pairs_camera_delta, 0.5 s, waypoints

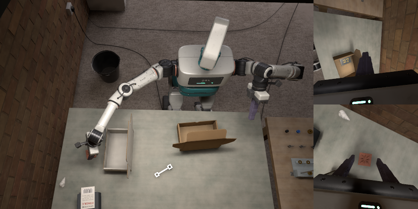R -409 281 1443, -36 45 82, -27 -89 37, 80. L 482 64 1221, 0 84 54, 11 53 -84, 0. Base. Camera 1518, 1 -39 -92

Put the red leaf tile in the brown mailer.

R: position x=+2 y=+22 z=+54 rotation rx=-0.1 ry=-0.1 rz=-0.1 | L: position x=+0 y=+0 z=+0 grip=+1 | base forward=+0 left=+0 turn_left=+0.0
